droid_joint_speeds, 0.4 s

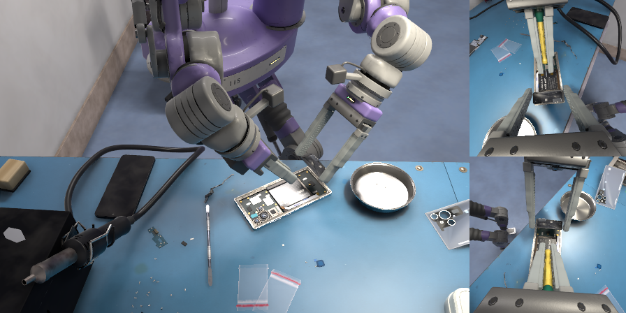R joints 30 21 120 38 93 71, 411 -292 824, 12 56 -82, 98 -22 0, 11. L joints -28 32 114 34 74 96, 424 -236 821, -14 -61 -78, -97 22 0, 65. Torso joints 225. Camera 764 -653 1365, -58 42 -70, 64 77 -7

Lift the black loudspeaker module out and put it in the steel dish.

[0.02, 0.01, 0.01, 0.06, 0.04, 0.00, 1.00, 0.03, 0.00, -0.01, 0.00, -0.03, 0.03, 0.24, 0.000]
